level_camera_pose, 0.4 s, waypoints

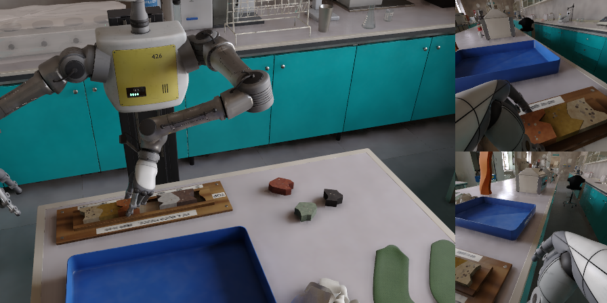R -589 827 985, 47 86 17, 27 4 -96, 56, tips 11 2 134, 16 100 136, 7 47 80, -11 44 71. L -302 910 1058, -47 88 -10, -29 -4 96, 33, tips 13 -16 134, 17 -82 135, 7 -48 68, -12 -46 60. Base. Camera 1799, 0 56 83, 100 0 0
R353707496547586517527504404056t500500500i500500500m500500500r500500500 L425728515453588490471496596033t500500500i500500500m500500500r500500500 B500500500

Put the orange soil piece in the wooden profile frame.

R353707496547586517527505404056m500500499 L424728514453588490471495596020t500497499i500502499
